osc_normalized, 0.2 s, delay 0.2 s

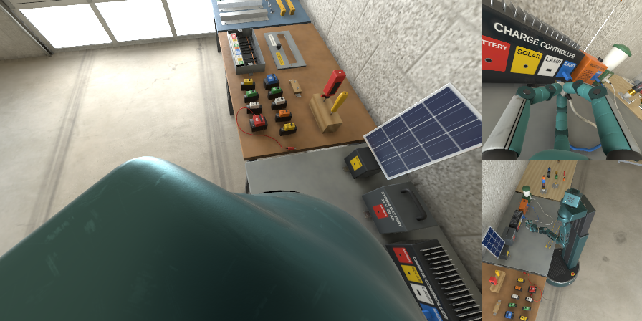R 293 -397 61, 28 -96 -10, -96 -28 0, 5, tips 0 -9 150, 10 6 150, -10 6 150. Base. Head 41 64. Camera 76 41 720, 33 29 -90, 66 -75 0

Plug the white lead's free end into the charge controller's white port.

[0.015, -0.012, -0.015, -0.005, 0.006, -0.004, 0.85, 0.000, 0.000, 0.000, 0.000, 0.006, 0.000, 0.000, 0.000, 0.000, 0.000, 0.000, 0.000, 0.000, 0.000]
